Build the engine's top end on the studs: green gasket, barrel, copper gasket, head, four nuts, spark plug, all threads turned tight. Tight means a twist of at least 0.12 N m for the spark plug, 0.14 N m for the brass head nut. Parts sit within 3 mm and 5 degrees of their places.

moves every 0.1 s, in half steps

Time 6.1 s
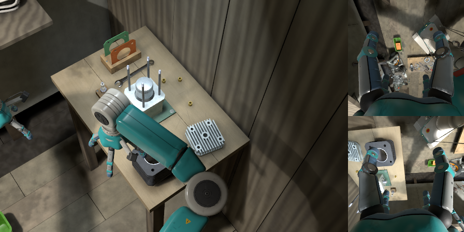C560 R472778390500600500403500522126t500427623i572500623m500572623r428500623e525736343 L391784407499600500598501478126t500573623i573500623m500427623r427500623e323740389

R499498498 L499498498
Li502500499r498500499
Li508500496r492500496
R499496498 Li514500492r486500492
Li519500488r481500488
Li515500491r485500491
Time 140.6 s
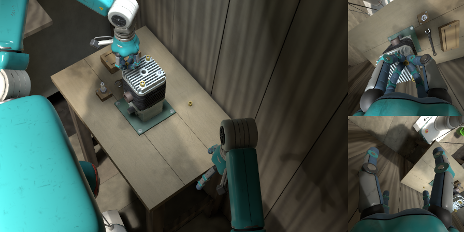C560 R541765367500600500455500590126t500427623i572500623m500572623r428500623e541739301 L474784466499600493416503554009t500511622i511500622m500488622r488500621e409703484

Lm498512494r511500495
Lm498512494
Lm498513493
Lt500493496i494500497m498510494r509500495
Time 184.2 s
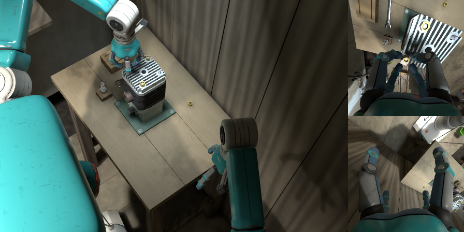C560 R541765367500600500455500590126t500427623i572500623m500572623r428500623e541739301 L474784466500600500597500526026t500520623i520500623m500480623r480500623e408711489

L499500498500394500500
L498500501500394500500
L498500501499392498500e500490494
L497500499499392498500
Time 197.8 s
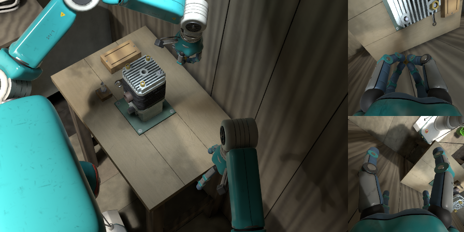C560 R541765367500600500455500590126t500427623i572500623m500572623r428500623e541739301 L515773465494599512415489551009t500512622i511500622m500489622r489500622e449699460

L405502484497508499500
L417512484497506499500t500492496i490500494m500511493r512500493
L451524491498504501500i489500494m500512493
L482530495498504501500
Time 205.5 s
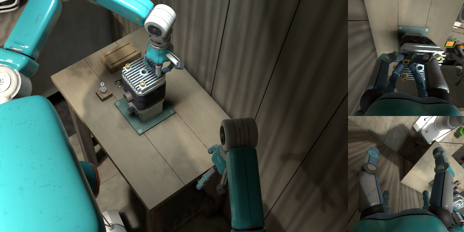C560 R541765367500600500455500590126t500427623i572500623m500572623r428500623e541739301 L499785463499600500503500400018t500516623i515500623m500484623r485500622e432718486

L499496498500380500500m500499500
L497496499500380500500m500499500e501484491
L498498501500380500500
L497498499498380501500
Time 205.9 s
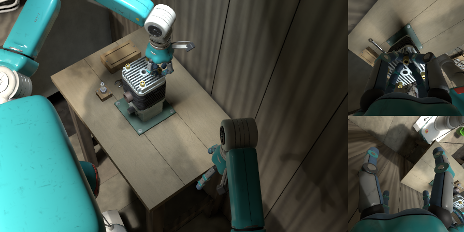C560 R541765367500600500455500590126t500427623i572500623m500572623r428500623e541739301 L499785463500600500580500440020t500517623i516500623m500483623r484500622e432715484

L499496498498380501500i501500500r499500500e501482491
L498496501500380500500
L497496499500380500500
L497498499500380500500
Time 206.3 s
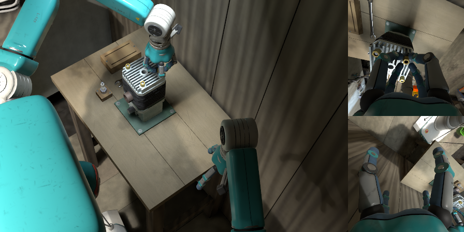C560 R541765367500600500455500590126t500427623i572500623m500572623r428500623e541739301 L499785463500600499597500525020t500517623i517500623m500483623r483500622e432711482

L499498498500380500500e503478484
L497498499498380501500
L499496498500380500500
L498496501500378500500
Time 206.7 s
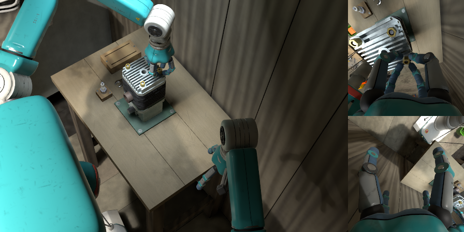C560 R541765367500600500455500590126t500427623i572500623m500572623r428500623e541739301 L499785462500600500541500591020t500517623i517500623m500483623r483500622e433707479

L498496501498378501500e505476482
L497498499498380501500
L499496498500380500500t500496500i496500500m500505500r503500500
L499496498500380500500
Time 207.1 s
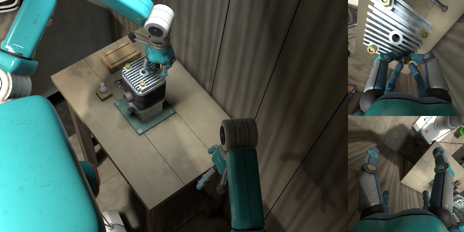C560 R541765367500600500455500590126t500427623i572500623m500572623r428500623e541739301 L499785463500600500454500589019t500516623i517500623m500484623r483500622e434702475

L497496499500410500500t500496500r503500500
L497498499500498500500t500497501i496500501m500503500r504500501
L497498499500580500500t500499501m500501500
L498498501500616500500t500498499i499500499m500503498r501500499e496522520
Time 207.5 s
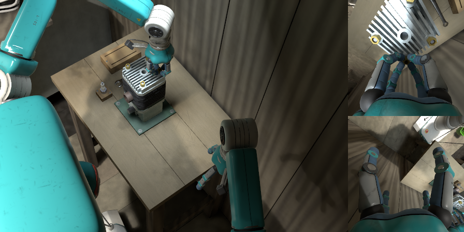C560 R541765367500600500455500590126t500427623i572500623m500572623r428500623e541739301 L499785462500600500446500584013t500513624i513500624m500487624r487500624e434701475

L498498501500620500500t500493496i492500495m500510495r508500495
L499498498502620499500t500490494i486500491m500516491r514500491
L498496501502620499500t500490494i485500491m500516491r514500492
L498496501500620500500t500490494i485500491m500516491r514500492
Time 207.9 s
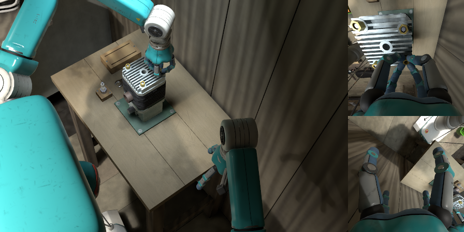C560 R541765367500600500455500590126t500427623i572500623m500572623r428500623e541739301 L499785463500600500532500595008t500511622i511500622m500489622r488500622e433707479

L497496499500620500500t500492496i489500494m500513493r510500495e497516511
L497496499501622497500t500491495i487500493m500515492r512500494
L497496499501622497500t500490494i486500492m500516490r514500492
L499496498500620500500t500489493i485500491m500517489r515500491
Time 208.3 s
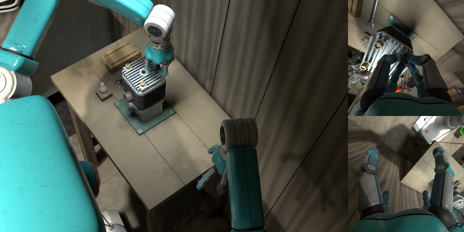C560 R541765367500600500455500590126t500427623i572500623m500572623r428500623e541739301 L499785463500600500594500534008t500511622i511500622m500490622r488500622e432711482

L499496498500620500500m500517490r514500492e501516508
L497496499500620500500t500492496i490500495m500512494r509500495
L497496499502620499500i489500494m500512493r510500495
L497496499501620497500
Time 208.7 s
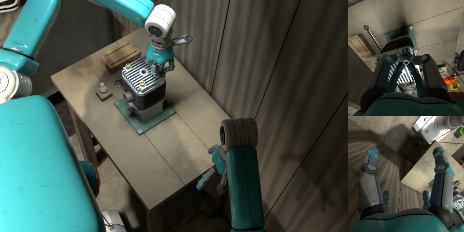C560 R541765367500600500455500590126t500427623i572500623m500572623r428500623e541739301 L499785463499600500585501448009t500511622i511500622m500490622r488500622e432715484

L497496499499620498500i490500494m500512493r509500495e500512506
L497496499500620500500
L497496499502620499500
L497496499502620499500
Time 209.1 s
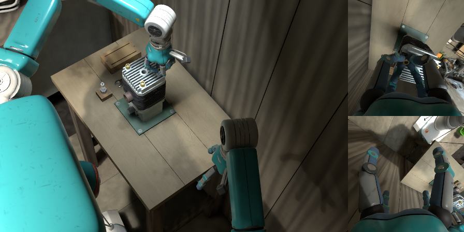C560 R541765367500600500455500590126t500427623i572500623m500572623r428500623e541739301 L499786463500600500513500401008t500511623i512500622m500490622r488500622e432718486

L497496499500620500500e501510504
L497496499500620500500t500491495i489501494
L497496499502620499500t500494497i492500497m500509496r506500497
L497496499502622499500t500499499i498500499m500502499r502500499
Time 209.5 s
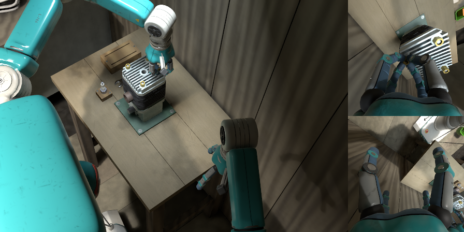C560 R541765367500600500455500590126t500427623i572500623m500572623r428500623e541739301 L499786463500600500431500428009t500511623i512500622m500489622r488500622e432721487

L497496499500606500500t500501500i501500500m500499500r499500500e499508503
L497496499500560500500t500503500i502500500m500498500r498500500
L497496499500520500500t500503500i503500500m500498500r497500500
hold
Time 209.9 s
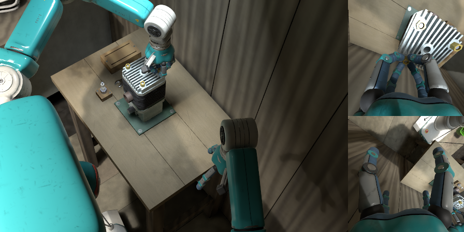C560 R541765367500600500455500590126t500427623i572500623m500572623r428500623e541739301 L499785463500600500405500470014t500514623i514500622m500487623r486500622e432722488

Li501500500m500499499r499500500
L497498499500484500500r501500500
L497498499500440500500
L497496499500400500500t500501500m500498500r501500500
